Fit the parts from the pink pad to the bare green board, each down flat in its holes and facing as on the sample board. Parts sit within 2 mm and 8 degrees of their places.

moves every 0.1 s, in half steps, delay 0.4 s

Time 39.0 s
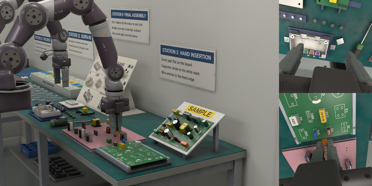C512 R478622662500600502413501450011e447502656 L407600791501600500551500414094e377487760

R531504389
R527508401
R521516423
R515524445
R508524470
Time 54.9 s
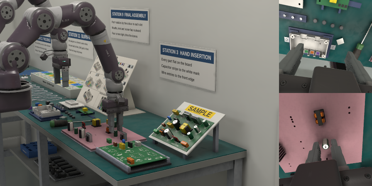C512 R475631700500600501587499550026e445514679 L407600791501600500551500414094e377487760

R499498498500500500484
hold
hold
hold
R497496500500500500495
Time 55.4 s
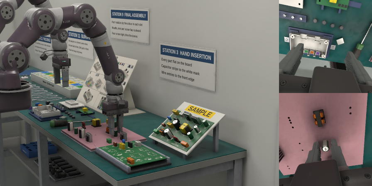C512 R474632700500600501587499550025e446515679 L407600791501600500551500414094e377487760

R499486498500500500504
R500472497500502500500
R501456494500516500500
R504444485500534500500
R516450454500554500500
R531462423500572500500e517466451 Le500502500
R539478408500586500500
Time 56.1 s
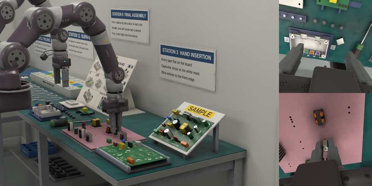C512 R475629700500600501587499549015e445513679 L407600791501600500551500414094e377487760

R540492402498594501500
R537498401498598501500
R539500403497600500500
R539500403497600500500
R539500403499598498500
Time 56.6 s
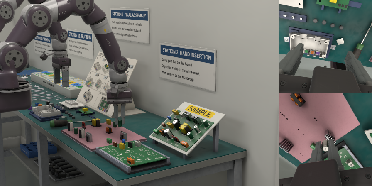C512 R481618686501600502600499496015e446503668 L407600791501600500551500414094e377487760

R540500402499598498500
R540498402500600500500
R540500402500598500500
R540502405497598500500
R536510413497598500500
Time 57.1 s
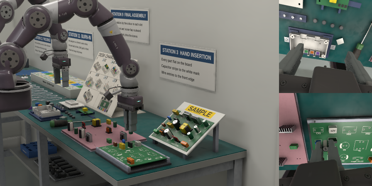C512 R492618659501600501556500417015e452504652 L407600791501600500551500414094e377487760

R529518425499598498500
R522526445499592498500
R514532465499580498500
R506528484499562498500
R501520494499544498500
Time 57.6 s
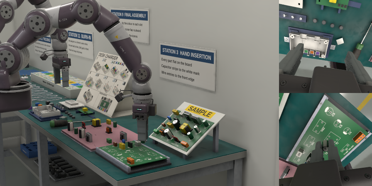C512 R503619634500600501467501406015e457510636 L407600790501600500551500414094e377487760

R497508500500524500500
R496502501500508500500
R498498501
hold
hold
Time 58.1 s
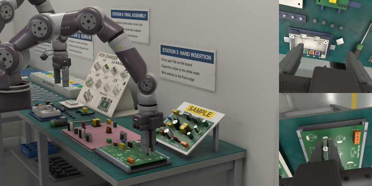C512 R507626625501600500415501447015e460517631 L407600790501600501551500414094e377487760

hold
hold
R496496501
hold
hold
hold
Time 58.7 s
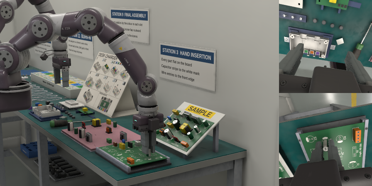C512 R506627625501600500414501450015e460518631 L407600790501600501551500414094e377487760

R498500501
R498504501
R498506501
R497506500
R497506500
R500506500
R500504500
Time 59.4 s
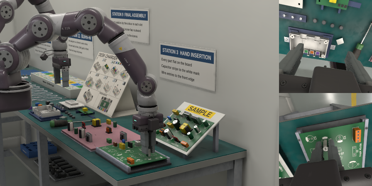C512 R506627625501600500414500450015e460518631 L407600790501600501551500414094e377487760

hold
R497500500
hold
hold
R497500500500502500510
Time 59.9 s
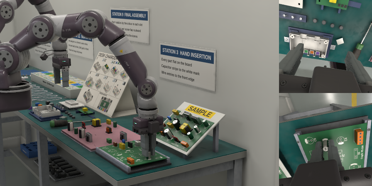C512 R506629625501600500414501450015e461519631 L407600790501600501551500414094e377487760

R497500500500502500508
R497500500500500500500
hold
hold
hold
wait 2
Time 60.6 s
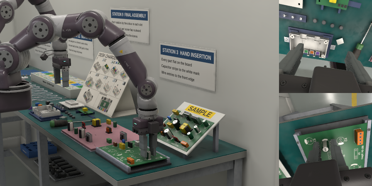C512 R506630625501600500413501450025e461520631 L407600790501600501551500414094e377487760

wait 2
R498484501
R497468502
R490454517
R480450537500500500505
R468460568
R456476593
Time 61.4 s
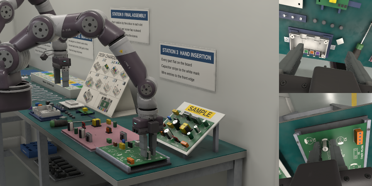C512 R506629625501600500413501450023e461519631 L407600790501600501551500414094e377487760

R450488605
R450496608
R448500606
R448500606
R448498606
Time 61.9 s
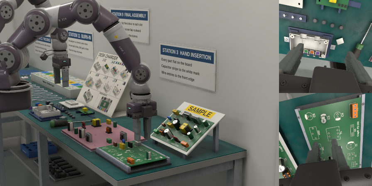C512 R500619639501600500413501450028e455508640 L407600790501600501551500414094e377487760

R450498608
R451500607
R451500607
R450500608503498500500
R450500605
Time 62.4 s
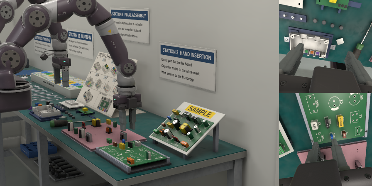C512 R486618669501600499413500450028e449503658 L407600790501600501551500414094e377487760

R456506596
R462516584
R470526561
R479534540
R490530520
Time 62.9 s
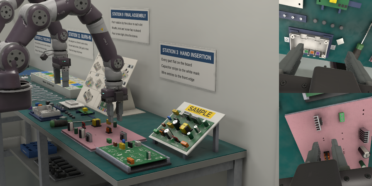C512 R473618698501600499414501449028e441503676 L407600791501600501551500414094e377487760

R496522505503500500500
hold
R499502498
hold
hold
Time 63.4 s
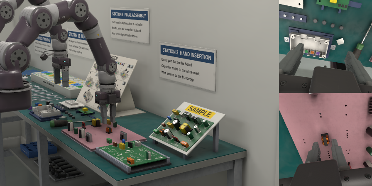C512 R466625713501600500414500449028e438510686 L407600791501600500551500414094e377487760

hold
hold
hold
R499498496
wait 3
R499512498
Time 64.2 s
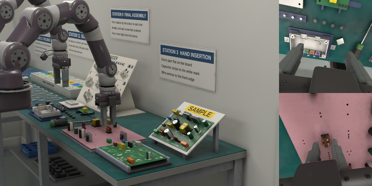C512 R466627713500600501414501449028e439511687 L407600791501600500551500414094e377487760

R499526498
R499528498
R502520499
R499510498
R499502498
hold
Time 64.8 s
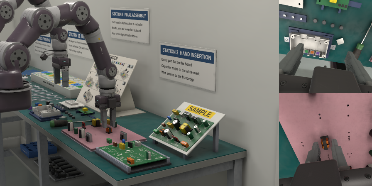C512 R466630713500600500414500449028e440513687 L407600791501600500551500414094e377487760

hold
R499498498500500500484
hold
hold
hold
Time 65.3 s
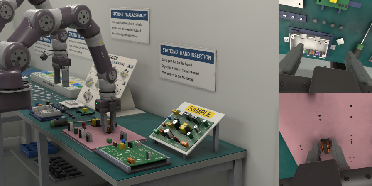C512 R467633713500600501414501449028e440516688 L407600791501600500551500414094e377487760

R499496498500500500494
R499486498
R499470496
R501454487
R502444472
R506454436
R510470404
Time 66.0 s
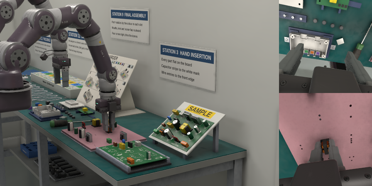C512 R467632713500600501414501449017e440515688 L407600791501600500551500414094e377487760

R512484390
R511494386
R511500386
R511500386
R511500386
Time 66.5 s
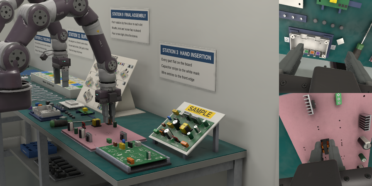C512 R468620700501600501414501449017e439504678 L407600791501600500551500414094e377487760

R510502387
R508506395
R509512407
R507522431
R505530452
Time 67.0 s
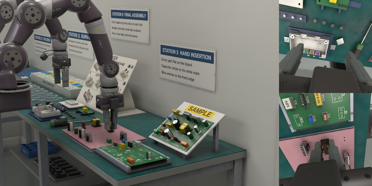C512 R472620670501600501414501449017e444500659 L407600791501600500551500414094e377487760

R501528474
R499518491
R499508498
hold
hold
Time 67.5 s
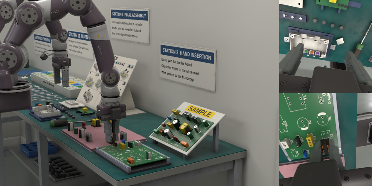C512 R474625648500600501414501450017e448503645 L407600790501600500551500414094e377487760

hold
hold
R498500501
hold
hold
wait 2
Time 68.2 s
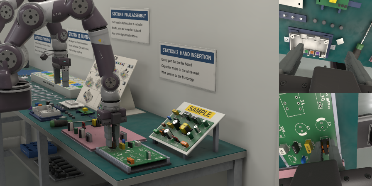C512 R475628647501600500414501450017e450505645 L407600790501600501551500414094e377487760

R497502500
R497506500
R497506500
R500506500
R500506500
R497506500
hold
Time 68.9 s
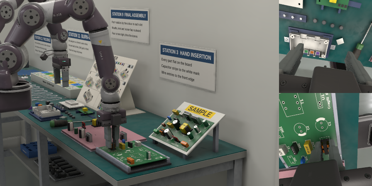C512 R474629647501600500414500450017e450506645 L407600790501600501551500414094e377487760

hold
R497498500
hold
hold
hold
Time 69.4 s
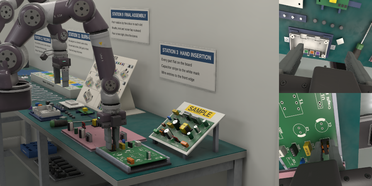C512 R475630647501600500414501450017e451507645 L407600791501600501551500414094e377487760

R500498500500500500510
R500498500500500500508
hold
hold
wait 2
R497486500
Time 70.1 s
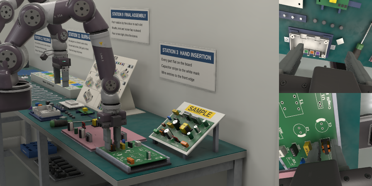C512 R475630647501600500414501450025e451507645 L407600790501600501551500414094e377487760

R497470502
R496454518
R494450539501500502496
R491460573
R487476605
R486490621
R487496623
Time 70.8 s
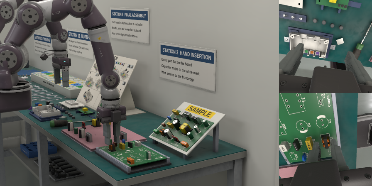C512 R474624649501600500414501449025e448502646 L407600790501600501551500414094e377487760

R487498623
R486500624
R486500624
R486498624
R487498623
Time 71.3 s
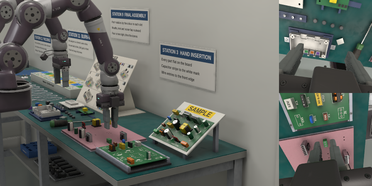C512 R472618676500600500414500449021e442499663 L407600791501600501551500414094e377487760

R487500623
R486500624
R486502621
R489508611
R489516597
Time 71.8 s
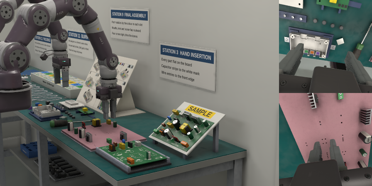C512 R468618710500600500414500449021e437505683 L407600791501600501551500414094e377487760

R493530569
R495538541
R497534517
R501524504
hold
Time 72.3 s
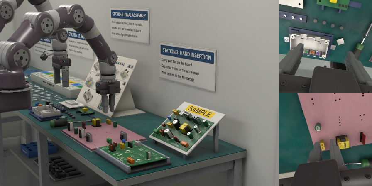C512 R464620741499600500414499449021e433517699 L407600791501600501551500414094e377487760

R499502498
hold
hold
R500498497
hold
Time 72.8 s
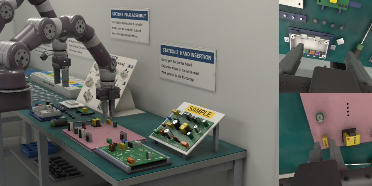C512 R464627747499600501414500449021e433526703 L407600791501600500551500414094e377487760

R502498496
hold
R499498496
hold
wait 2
R500510497
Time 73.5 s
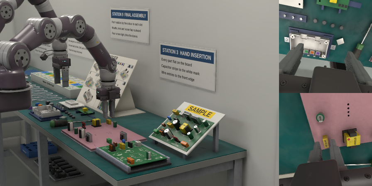C512 R464628747499600501414500449021e433526702 L407600791501600500551500414094e377487760

R500522497
R499524498
R499518498
hold
hold
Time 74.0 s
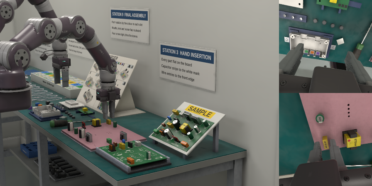C512 R464629746499600501414500449021e434526702 L407600791501600500551500414094e377487760

hold
hold
hold
R499498498499500498486
hold
hold
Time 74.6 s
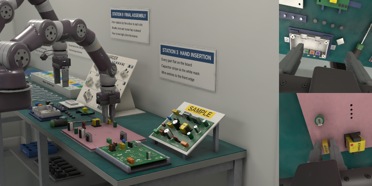C512 R464633746499600501414500449021e434529703 L407600791501600500551500414094e377487760

hold
R500496497
R500486497500500500497
R501470494
R504456482
R511448465
R521456433
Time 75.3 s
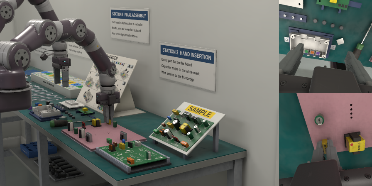C512 R464633747500600500414500449010e434529703 L407600791501600500551500414094e377487760

R531474403
R536488390
R537496387
R537498387
R537498387
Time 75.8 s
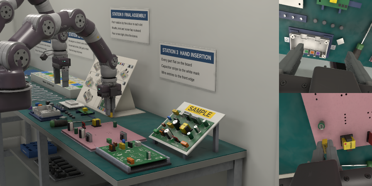C512 R467622739500600501414501449010e435518698 L407600791501600500551500414094e377487760

R535500388500502500500
R537500387
R537500387
R536500390
R535504398
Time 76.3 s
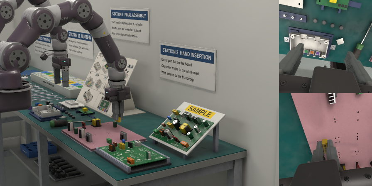C512 R477621709500600501414501449010e442510681 L407600791501600500551500414094e377487760

R530510409
R523518429
R515524449
R509524471
R502518489
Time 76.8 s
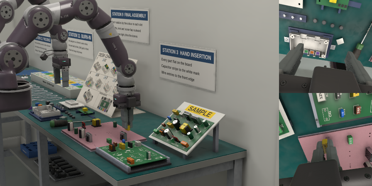C512 R488621680500600502413501450010e450507664 L407600791501600500551500414094e377487760

R499510498
hold
hold
hold
hold
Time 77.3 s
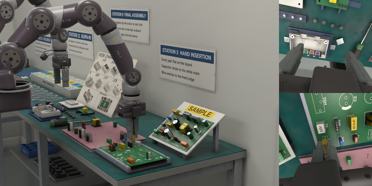C512 R492627668500600501413501450010e454512658 L407600790501600500551500414094e377487760

hold
R496498501
hold
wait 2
R500500500
R500502500500498500500
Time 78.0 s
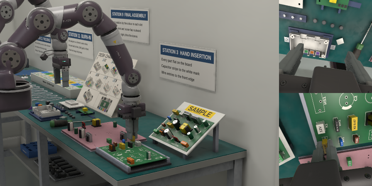C512 R492628668501600501413501450010e454512658 L407600791501600500551500414094e377487760

R497506500
R497508500
R499506498
R499506498
R497504500
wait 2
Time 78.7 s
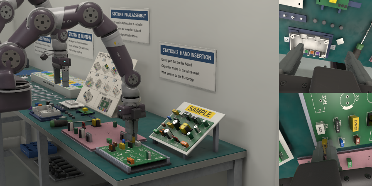C512 R492629669501600501414501449010e455513658 L407600791501600500551500414094e377487760

hold
R499500498500500500508
hold
hold
hold
hold
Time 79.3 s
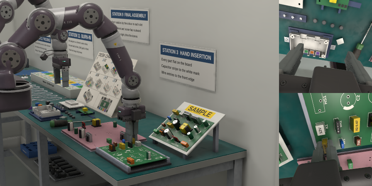C512 R492630669501600501414501449010e455514658 L407600791501600500551500414094e377487760

hold
R498486501
R497472502
R490460517
R480458534500500500509
R470472554
R463488569
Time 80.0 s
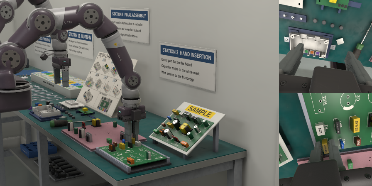C512 R492629669501600501414501449018e455514658 L407600791501600500551500414094e377487760

R468502562
R475510548
R483514527
R493512510
R497508502
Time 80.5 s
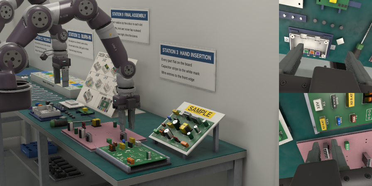C512 R486622680501600500414501449027e449507665 L407600791501600501551500414094e377487760

hold
hold
R499498498
R499500498
R499516498
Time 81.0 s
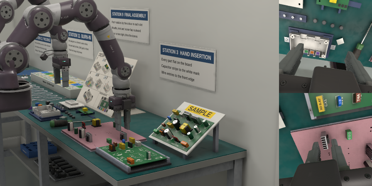C512 R482625687501600500414501449027e448509670 L407600791501600500551500414094e377487760

R499530498
R499532498
R499526498
R499512498
hold
hold
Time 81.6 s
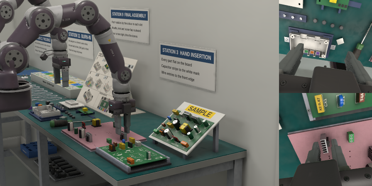C512 R482629687500600500414500449027e449512670 L407600791501600500551500414094e377487760

R499498498500500500484
hold
hold
hold
R497496500
R499486498500500500494
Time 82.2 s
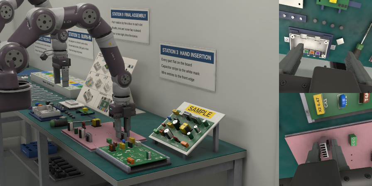C512 R482632687500600500414501449019e450515671 L407600791501600500551500414094e377487760

R500470497
R503454488
R511444475
R528452443
R544470414500500500500
R553486400
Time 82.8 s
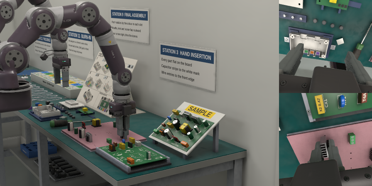C512 R482629687500600500414501449016e449512670 L407600791501600500551500414094e377487760

R554498397
R547506404
R542512418
R532522438
R521528458
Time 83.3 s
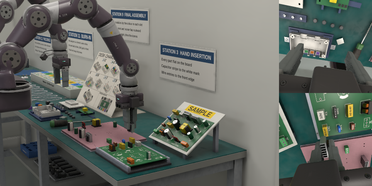C512 R491619670500600501414501449016e451506658 L407600791501600500551500414094e377487760

R511526477
R503520490
R499510498
hold
hold
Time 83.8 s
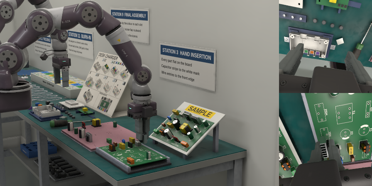C512 R502623650500600501414501449016e457513646 L407600790501600501551500414094e377487760

hold
R497500500
R497504500
R498506501
R500506500
R499506498
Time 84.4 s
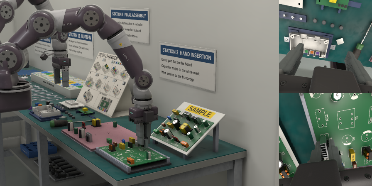C512 R503626649501600501414501449016e458515646 L407600790501600501551500414094e377487760

R497506500
R497504500
hold
hold
R497500500500500500510
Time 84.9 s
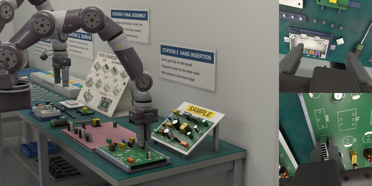C512 R503628649501600501414501449016e459517646 L407600790501600501551500414094e377487760

R497500500500500500508
hold
hold
hold
hold
